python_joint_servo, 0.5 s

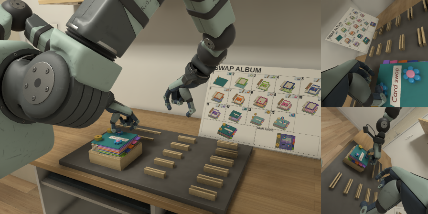R joints 152 22 -14 113 -31 -32 -76, 443 -231 205, 0 2 -100, 35 94 2, 41, tips 13 3 98, 13 76 98, 5 37 62, -9 34 55. L joints 116 11 47 110 25 18 -37, 470 -20 93, 0 0 -100, -76 65 0, 16, tips 13 -20 88, 14 -60 91, 5 -36 62, -8 -34 56. Torso joints 711. Base. Camera -209 -526 470, 83 45 -33, 47 -88 -3
right.servo_j([2.648, 0.387, -0.253, 1.971, -0.545, -0.559, -1.325])
right.gripper.move(0.041)
right.move_thumb(0.013, 0.003, 0.098)
right.move_index(0.013, 0.076, 0.098)
right.move_middle(0.005, 0.037, 0.062)
right.move_ring(-0.009, 0.034, 0.055)
left.servo_j([2.032, 0.186, 0.823, 1.928, 0.440, 0.313, -0.640])
left.gripper.move(0.016)
left.move_thumb(0.013, -0.020, 0.088)
left.move_index(0.014, -0.060, 0.091)
left.move_middle(0.005, -0.036, 0.062)
left.move_ring(-0.008, -0.034, 0.056)
torso.move(0.711)
base.move(0.000, 0.000, 0.000)

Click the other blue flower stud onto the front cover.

right.servo_j([2.634, 0.390, -0.244, 1.950, -0.545, -0.568, -1.316])
right.move_thumb(0.013, 0.002, 0.097)
left.servo_j([1.981, 0.172, 0.799, 1.895, 0.410, 0.334, -0.669])
left.gripper.move(0.020)
left.move_thumb(0.015, -0.015, 0.093)
torso.move(0.710)
